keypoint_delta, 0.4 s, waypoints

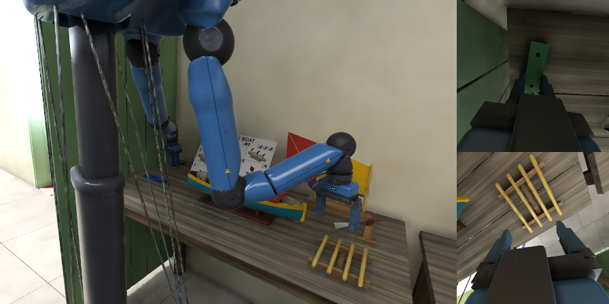R 343 367 687, 14 99 2, 59 -7 -81, 94. L -290 512 1545, 11 99 14, 79 0 -61, 31. Base. Camera 529, 2 26 96, 100 -7 0

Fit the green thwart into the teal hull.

R501501500 L499482501478501517527501479 B500500500
